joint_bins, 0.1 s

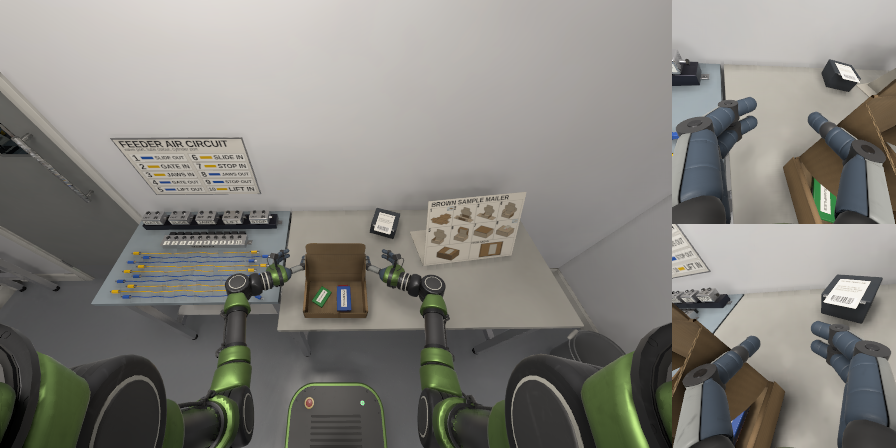R joints 13 -4 83 81 -75 14, 579 -153 972, 84 37 -39, 33 -93 -16, 56, tips 0 -35 145, 12 37 147, -12 38 147. L joints 14 -3 83 80 -77 14, 580 154 972, 84 -38 -40, -35 -92 16, 56, tips 0 36 145, 12 -38 146, -12 -37 147. Torso joints 783. Base. Head 0 52. Camera 107 0 1782, 61 0 -79, 0 -100 0

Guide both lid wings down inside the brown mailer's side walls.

129 124 130 128 127 126 121 128 128 128 128 128 128 128 128 128 129 124 130 128 127 126 122 128 128 128 128 128 128 128 128 128 128 128 128 128 128 128
